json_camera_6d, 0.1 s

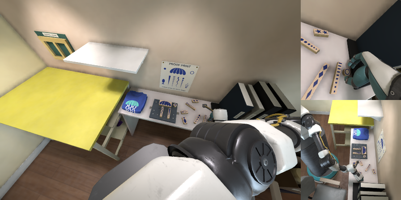R 501 146 834, 0 62 78, 72 -55 43, 34, tips 15 22 124, 24 71 125, 6 71 125, -10 40 66, -22 39 59. Base. Head -34 52. Camera 806, 0 -62 -79
{"arm": {"position": [0.501, 0.146, 0.834], "rotation": [-0.696, -0.562, 0.448, 0.718, -0.546, 0.431], "gripper": 0.034, "thumb": [0.015, 0.022, 0.124], "index": [0.024, 0.071, 0.125], "middle": [0.006, 0.071, 0.125], "ring": [-0.010, 0.040, 0.066], "little": [-0.022, 0.039, 0.059]}, "base": [0.000, 0.000, 0.000], "head": [-0.602, 0.899]}

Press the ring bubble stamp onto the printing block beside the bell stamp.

{"arm": {"position": [0.511, 0.157, 0.842], "rotation": [-0.721, -0.543, 0.431, 0.693, -0.566, 0.446], "gripper": 0.034, "thumb": [0.015, 0.023, 0.124], "index": [0.024, 0.071, 0.125], "middle": [0.007, 0.072, 0.125], "ring": [-0.010, 0.040, 0.065], "little": [-0.021, 0.039, 0.059]}, "base": [0.000, 0.000, 0.000], "head": [-0.599, 0.899]}
